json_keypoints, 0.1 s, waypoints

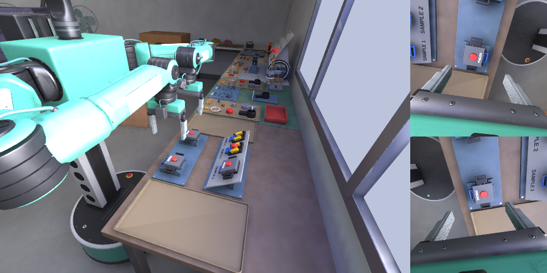R 455 -89 169, 0 -1 -100, 100 0 0, 100. L 453 97 170, -1 -1 -100, -100 -1 1, 100. Base. Camera 720 -558 521, -23 79 -57, 96 29 3
{"right": {"points": [454.6, -87.9, 289.2, 394.8, -89.1, 169.2, 514.7, -88.6, 169.3]}, "left": {"points": [453.5, 98.0, 289.9, 392.8, 96.0, 170.2, 513.0, 97.6, 169.6]}, "base": [0.0, 0.0, 0.000]}

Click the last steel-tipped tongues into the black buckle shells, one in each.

{"done": true}
